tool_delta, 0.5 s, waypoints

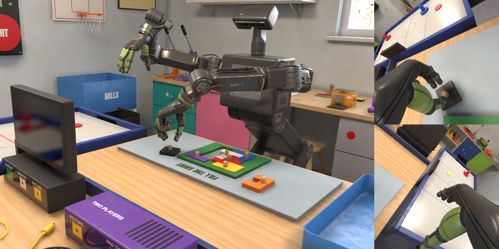R -189 174 1406, 0 100 0, -67 0 -74, 96, tips 15 -12 123, 21 106 124, 4 106 125, -13 107 122, -28 104 102. L -42 363 1140, 1 100 0, 93 -1 -36, 25, tips 15 -27 124, 24 -67 125, 6 -66 125, -10 -41 66, -22 -39 59. Base. Camera 436, 1 27 96, 100 -4 0

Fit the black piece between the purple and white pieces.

R502500500500500500500 L499501503500500499498t500498500i500502500m500502500r500500500l500500500 B500500500
